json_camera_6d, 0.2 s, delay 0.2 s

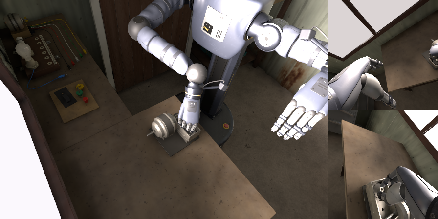R 105 73 894, -5 59 81, -15 80 -59, 3, tips 15 34 124, 16 59 125, 7 44 66, -10 41 59, -21 41 54. L 331 18 602, -5 58 81, 71 -55 44, 96, tips 15 12 123, 21 -106 124, 4 -106 125, -13 -107 122, -28 -104 102. Base. Camera 1652, 5 -58 -81
{"right": {"position": [0.105, 0.073, 0.894], "rotation": [0.987, 0.152, -0.049, -0.151, 0.797, -0.585], "gripper": 0.003, "thumb": [0.015, 0.034, 0.124], "index": [0.016, 0.059, 0.125], "middle": [0.007, 0.044, 0.066], "ring": [-0.010, 0.041, 0.059], "little": [-0.021, 0.041, 0.054]}, "left": {"position": [0.331, 0.018, 0.602], "rotation": [-0.706, -0.596, 0.382, 0.706, -0.554, 0.441], "gripper": 0.096, "thumb": [0.015, 0.012, 0.123], "index": [0.021, -0.106, 0.124], "middle": [0.004, -0.106, 0.125], "ring": [-0.013, -0.107, 0.122], "little": [-0.028, -0.104, 0.102]}, "base": [0.000, 0.000, 0.000]}

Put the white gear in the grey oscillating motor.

{"right": {"position": [0.104, 0.075, 0.898], "rotation": [0.987, 0.153, -0.048, -0.152, 0.795, -0.587], "gripper": 0.000, "thumb": [0.016, 0.040, 0.122], "index": [0.017, 0.054, 0.123], "middle": [0.006, 0.044, 0.067], "ring": [-0.010, 0.041, 0.060], "little": [-0.021, 0.041, 0.054]}, "left": {"position": [0.331, 0.018, 0.601], "rotation": [-0.706, -0.596, 0.382, 0.706, -0.553, 0.442], "gripper": 0.096, "thumb": [0.015, 0.012, 0.123], "index": [0.021, -0.106, 0.124], "middle": [0.004, -0.106, 0.125], "ring": [-0.013, -0.107, 0.122], "little": [-0.028, -0.104, 0.102]}, "base": [0.000, 0.000, 0.000]}
